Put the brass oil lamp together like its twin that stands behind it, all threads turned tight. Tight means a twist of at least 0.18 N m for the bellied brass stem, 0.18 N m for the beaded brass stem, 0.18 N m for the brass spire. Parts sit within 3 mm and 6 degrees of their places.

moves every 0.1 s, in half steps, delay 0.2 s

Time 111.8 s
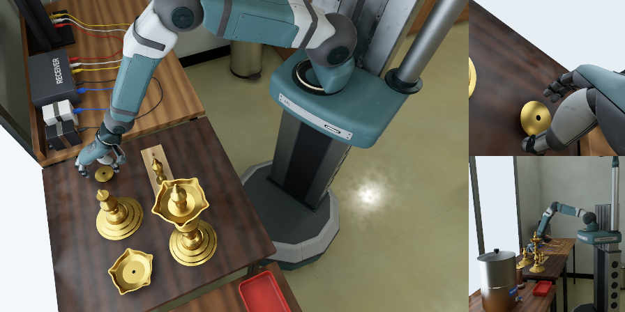C556 R397707372500600500401500484072t515504624i521590625m504590625e474580389

hold
hold
Rt500506500i500495500m500495500
hold
Rt500506500i500495500m500495500
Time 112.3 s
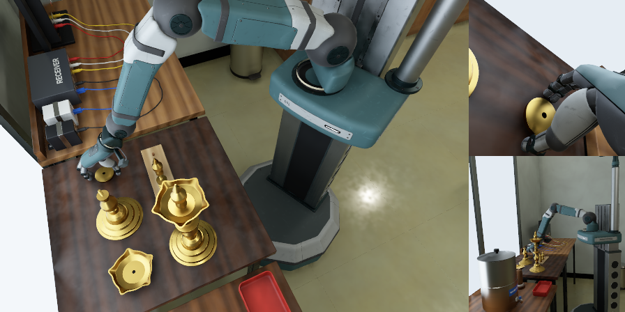C556 R397710372500600500401500484072t515504624i521590625m504590625e473584389

Rt500505500i500495500m500495500
Rt500504500i500495500m500495500
Rt500504500i500495500m500495500
Rt500499500i500495500m500495500
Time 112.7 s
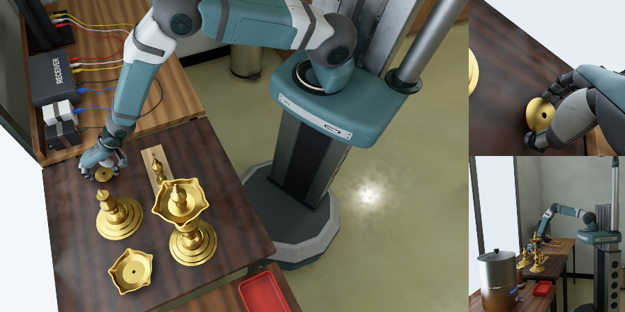C556 R397710372500600500401500484057t515511624i521583625m504583625e473583389

Ri500495500m499500500
Rt500504500i500498500m499500500
Rt501512500i500496500m500498500
Rt501518498i500493499m501496499
Ri500491499m501495499
Rt501517498i500489499m500493499
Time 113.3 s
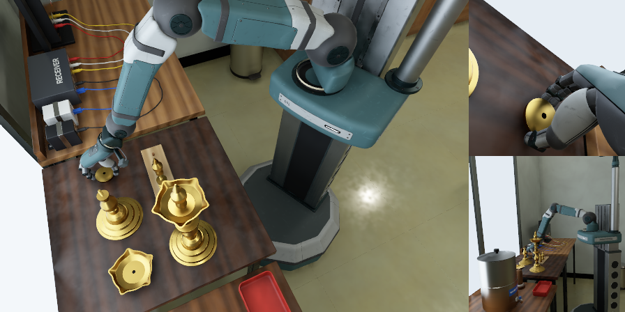C556 R397710372500600500401500484053t515512625i521579625m504580625e473583389

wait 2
R500472500i499489498
R500440500
R503412496
R506400490500498500500
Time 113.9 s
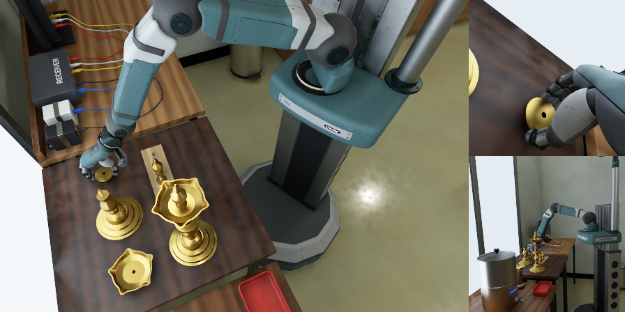C556 R397708372500600500401500484051t515514625i521579626m504579625e473582389

R512398477500496500500
R519404464500492500500
R527416450500490500500
R531424437500488500500
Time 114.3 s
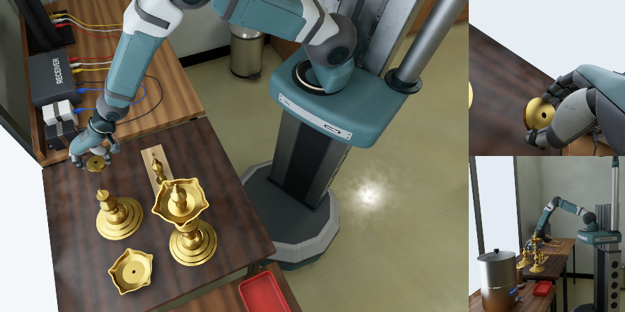C556 R399689370500600500402500483051t515513625i521579625m504579625e480567389

R536432430500486500500
R539436426501484497500
R541438425501484497500
R541440425500484500500
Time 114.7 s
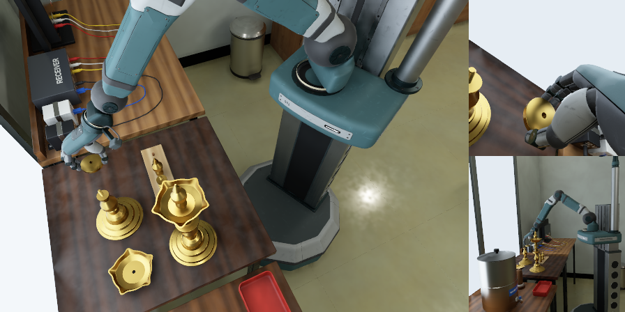C556 R405673358499600500403499474051t515513625i521579625m504579625e489555385

R541452425500486500500
R538468429500486500500
R526500451500490500500
R512526477
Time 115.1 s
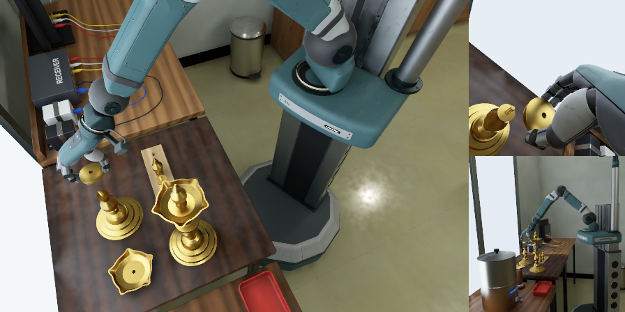C556 R413661343500600500407500463051t515513625i521579625m504579625e498547380

R504526491
hold
R502500499
hold
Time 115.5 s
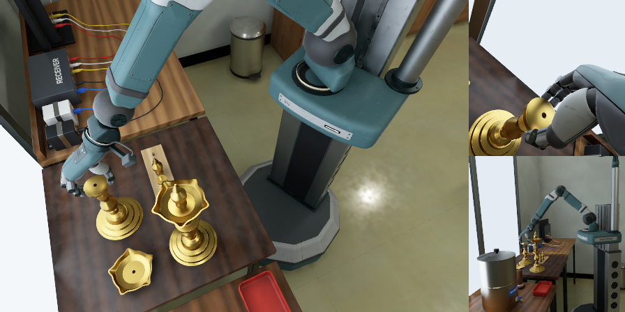C556 R417663337500600500409500459051t515513625i521579625m504579625e498548377

hold
hold
R500504500503496501500
R500510500505492502500
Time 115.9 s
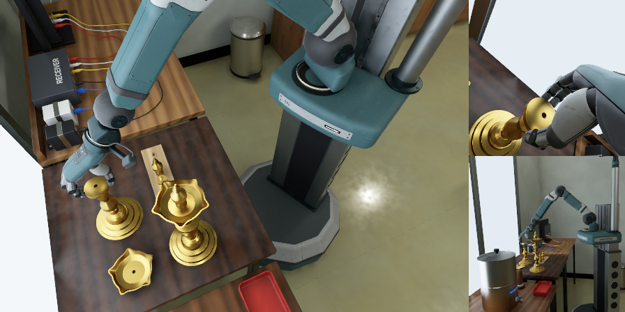C556 R417664336500600500409500459051t515513625i521579625m504579625e498548377

R500514500
R500512500501496502500
R500510500
R500508500500500500500
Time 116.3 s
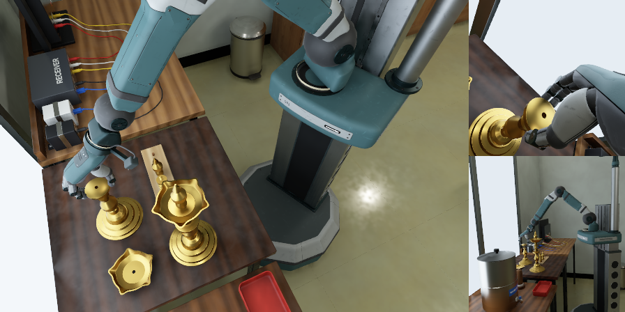C556 R417666336499600503410501456051t515513625i521579625m504579625e497549376

hold
hold
hold
R500512500
